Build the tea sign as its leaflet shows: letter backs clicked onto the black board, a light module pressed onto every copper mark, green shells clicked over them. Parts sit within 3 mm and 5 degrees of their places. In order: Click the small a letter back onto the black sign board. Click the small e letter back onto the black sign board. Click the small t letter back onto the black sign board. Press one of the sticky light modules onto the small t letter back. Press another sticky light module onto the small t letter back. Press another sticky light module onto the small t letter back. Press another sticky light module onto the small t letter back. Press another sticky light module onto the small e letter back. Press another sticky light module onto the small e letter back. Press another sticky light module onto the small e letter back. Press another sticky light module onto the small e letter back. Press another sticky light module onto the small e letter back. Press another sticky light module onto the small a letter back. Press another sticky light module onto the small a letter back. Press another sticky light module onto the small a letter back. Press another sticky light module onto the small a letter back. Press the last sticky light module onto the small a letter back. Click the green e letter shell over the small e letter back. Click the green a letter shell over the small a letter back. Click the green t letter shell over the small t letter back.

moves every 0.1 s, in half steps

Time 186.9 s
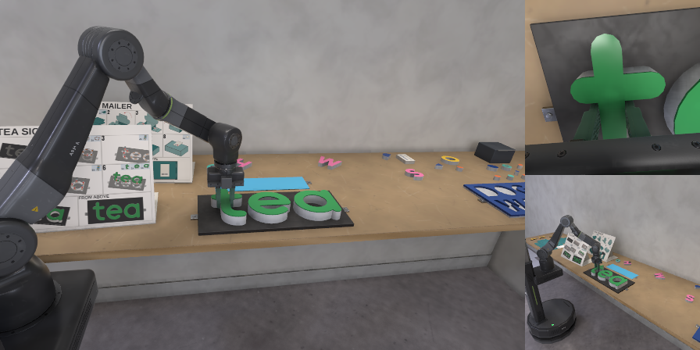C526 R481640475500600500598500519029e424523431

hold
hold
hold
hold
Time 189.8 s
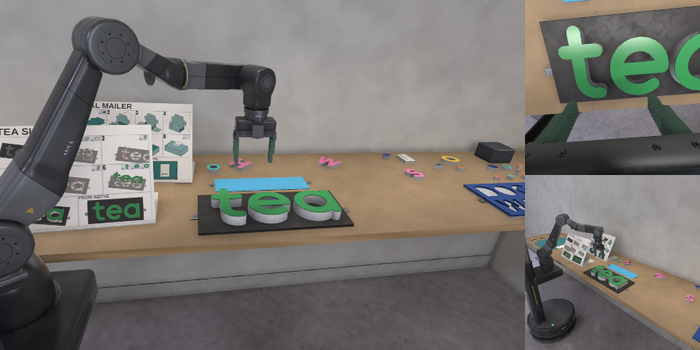C526 R502597470500600500598500519091e426518421

hold
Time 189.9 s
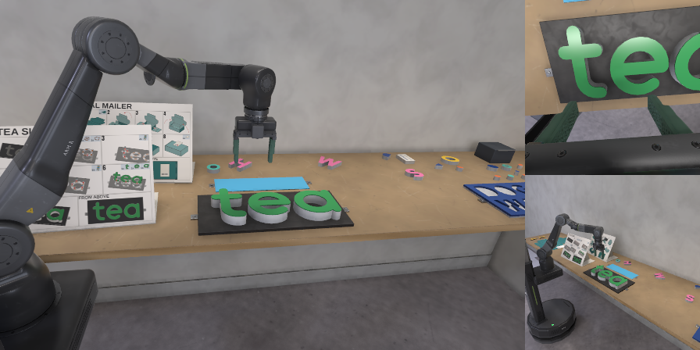C526 R502597470500600500598500519091e426518421

hold
hold
hold
hold
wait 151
done
